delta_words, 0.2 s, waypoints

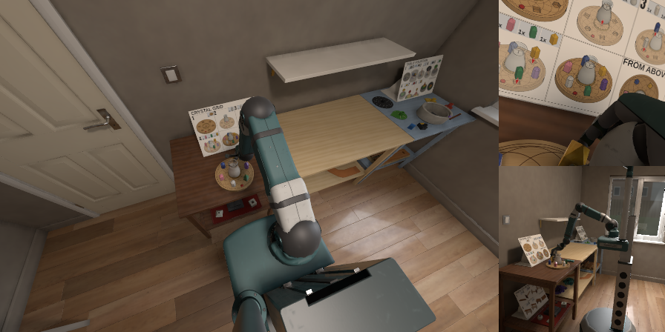R -88 839 626, -31 95 2, 6 0 100, 8, tips 16 31 125, 15 65 126, 7 44 67. Base. Head -19 56. Camera 1661, 0 83 56, 100 0 0

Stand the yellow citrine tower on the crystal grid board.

R right 1 down 1 close 8t501506499i500494499m500500500 B500500500
